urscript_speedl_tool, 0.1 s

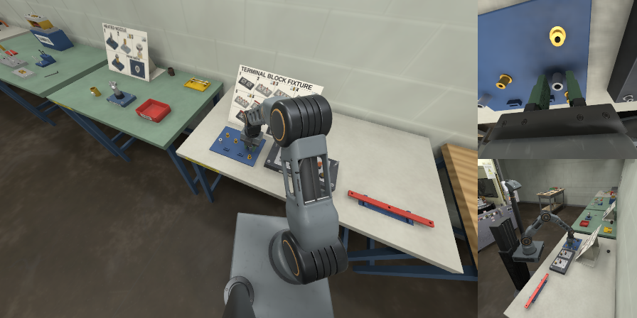R 60 637 504, 0 100 0, 90 0 -43, 30. Base. Camera 671, 0 83 56, 100 0 0

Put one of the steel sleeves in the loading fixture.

speedl(in_tool([0.001, 0.001, 0.011, 0.00, 0.00, 0.00]), a=5)
rq_move(173)
set_base([0.000, 0.000, 0.00])
